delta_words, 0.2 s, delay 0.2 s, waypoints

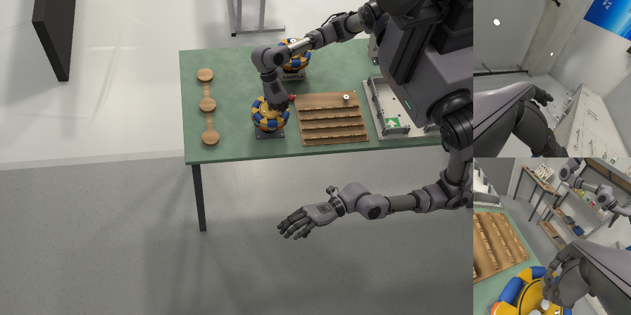R 182 1595 1180, 0 100 0, 52 0 -85, 9, tips 14 29 124, 22 62 125, 5 45 63, -12 43 56, -28 40 51. L 195 1461 606, -59 65 -48, 69 71 12, 96, tips 15 12 123, 26 -105 124, 5 -106 125, -16 -106 122, -40 -102 103. Base. Camera 2556, 1 86 51, 100 -1 0

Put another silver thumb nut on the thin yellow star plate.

R left 1 down 4 cw 1 close 9t503510497i499489496m500499501r500498500l500500500 L right 0 tipaway 0 B500500500
